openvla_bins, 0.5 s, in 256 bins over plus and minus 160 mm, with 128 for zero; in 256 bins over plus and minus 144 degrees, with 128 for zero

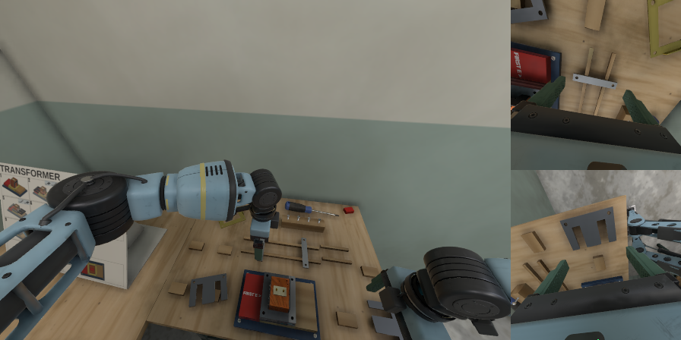R 276 322 397, -12 77 63, -16 61 -78, 106. L 18 206 554, -1 78 62, 16 -61 77, 106. Head 0 38. Camera 564, 0 -79 -62

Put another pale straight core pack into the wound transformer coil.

159 135 124 128 127 129 246 128 128 128 128 128 128 247 128 128
